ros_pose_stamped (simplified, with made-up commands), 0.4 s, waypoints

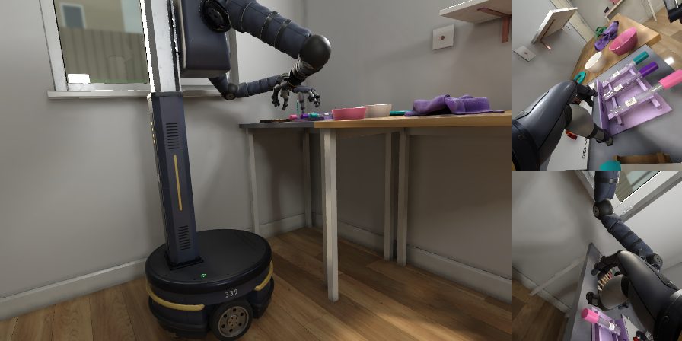R 409 39 860, 17 45 -87, -19 89 42, 34, tips 14 22 124, 24 71 125, 6 71 125, -10 40 66, -22 39 60. L 603 75 844, 14 -27 -95, -28 91 -30, 76, tips 15 3 125, 20 -97 127, 4 -77 123, -10 -40 66, -21 -39 59. Base. Camera -304 -1181 807, 41 89 -17, 90 -43 -6
right_pose: {position: {x: 0.4092, y: 0.0394, z: 0.8596}, orientation: {x: -0.074, y: 0.965, z: 0.228, w: 0.105}}
right_gripper: {position: 0.0338}
right_thumb: {thumb_x: 0.0144, thumb_y: 0.0224, thumb_z: 0.1241}
right_index: {index_x: 0.0238, index_y: 0.0710, index_z: 0.1254}
right_middle: {middle_x: 0.0059, middle_y: 0.0712, middle_z: 0.1253}
right_ring: {ring_x: -0.0100, ring_y: 0.0404, ring_z: 0.0658}
right_little: {little_x: -0.0215, little_y: 0.0391, little_z: 0.0597}
left_pose: {position: {x: 0.6032, y: 0.0752, z: 0.8441}, orientation: {x: -0.153, y: 0.977, z: -0.144, w: 0.047}}
left_gripper: {position: 0.0757}
left_thumb: {thumb_x: 0.0147, thumb_y: 0.0035, thumb_z: 0.1255}
left_index: {index_x: 0.0203, index_y: -0.0974, index_z: 0.1267}
left_middle: {middle_x: 0.0041, middle_y: -0.0770, middle_z: 0.1228}
left_ring: {ring_x: -0.0098, ring_y: -0.0403, ring_z: 0.0660}
left_little: {little_x: -0.0212, little_y: -0.0393, little_z: 0.0594}
base: {forward: 0.0000, left: 0.0000, turn_left: 0.000}

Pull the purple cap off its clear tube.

right_pose: {position: {x: 0.4092, y: 0.0394, z: 0.8595}, orientation: {x: -0.074, y: 0.965, z: 0.227, w: 0.105}}
right_gripper: {position: 0.0334}
right_thumb: {thumb_x: 0.0147, thumb_y: 0.0226, thumb_z: 0.1241}
right_index: {index_x: 0.0238, index_y: 0.0709, index_z: 0.1254}
right_middle: {middle_x: 0.0059, middle_y: 0.0706, middle_z: 0.1253}
right_ring: {ring_x: -0.0100, ring_y: 0.0405, ring_z: 0.0657}
right_little: {little_x: -0.0214, little_y: 0.0391, little_z: 0.0596}
left_pose: {position: {x: 0.6029, y: 0.0751, z: 0.8439}, orientation: {x: -0.153, y: 0.977, z: -0.144, w: 0.047}}
left_gripper: {position: 0.0960}
left_thumb: {thumb_x: 0.0155, thumb_y: 0.0124, thumb_z: 0.1234}
left_index: {index_x: 0.0238, index_y: -0.1056, index_z: 0.1240}
left_middle: {middle_x: 0.0061, middle_y: -0.1060, middle_z: 0.1258}
left_ring: {ring_x: -0.0098, ring_y: -0.0403, ring_z: 0.0658}
left_little: {little_x: -0.0210, little_y: -0.0392, little_z: 0.0595}
